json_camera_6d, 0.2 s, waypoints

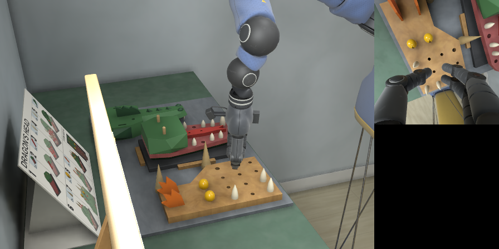R 132 88 1234, 0 80 60, 12 -59 80, 22, tips 0 -23 177, 15 21 178, -15 22 178. Base. Camera 809, -3 -87 -49
{"arm": {"position": [0.132, 0.088, 1.234], "rotation": [-0.993, -0.072, 0.094, 0.118, -0.593, 0.796], "gripper": 0.022, "thumb": [0.000, -0.023, 0.177], "index": [0.015, 0.021, 0.178], "middle": [-0.015, 0.022, 0.178]}, "base": [0.000, 0.000, 0.000]}

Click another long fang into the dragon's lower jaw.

{"arm": {"position": [0.134, 0.147, 1.196], "rotation": [-0.985, -0.101, 0.138, 0.170, -0.584, 0.793], "gripper": 0.022, "thumb": [0.000, -0.023, 0.177], "index": [0.015, 0.022, 0.178], "middle": [-0.015, 0.021, 0.177]}, "base": [0.000, 0.000, 0.000]}
